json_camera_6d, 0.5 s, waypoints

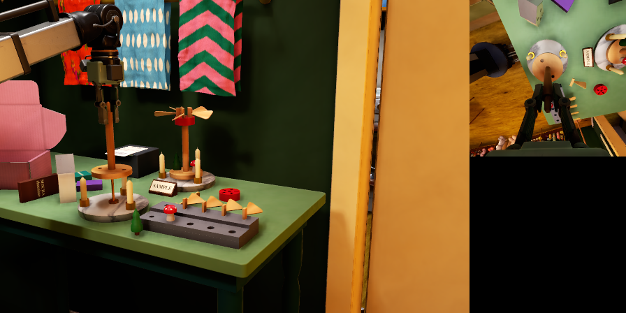R -306 -96 1187, 0 97 23, 67 -18 72, 17. Base. Camera 426, 0 -97 -24
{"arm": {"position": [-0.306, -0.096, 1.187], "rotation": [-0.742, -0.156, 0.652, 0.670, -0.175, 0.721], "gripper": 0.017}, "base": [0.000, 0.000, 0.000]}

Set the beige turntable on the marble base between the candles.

{"arm": {"position": [-0.306, -0.089, 1.187], "rotation": [-0.748, -0.155, 0.646, 0.664, -0.177, 0.727], "gripper": 0.010}, "base": [0.000, 0.000, 0.000]}
